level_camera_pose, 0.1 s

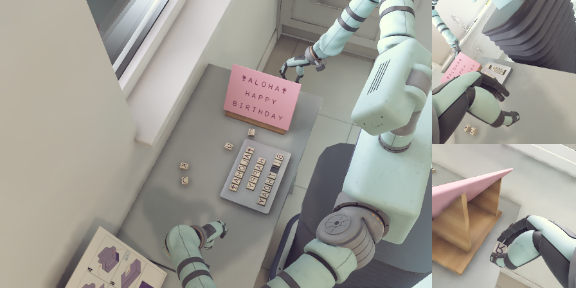R 179 1338 987, -17 92 -36, -90 0 44, 21, tips 13 22 104, 18 55 105, 3 56 105. L -77 1286 409, 0 100 0, -68 0 -73, 32, tips 13 -17 104, 18 -61 105, 3 -62 105. Base. Camera 1403, -5 87 49, 100 6 0
R545835497483592464410500544021t500500500i500500500m500500500 L481821352500600500432500427032t500500500i500500500m500500500 B500500500

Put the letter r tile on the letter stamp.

R545831497485592463407500538006t500504499i500497499m500499500 Lm500499500
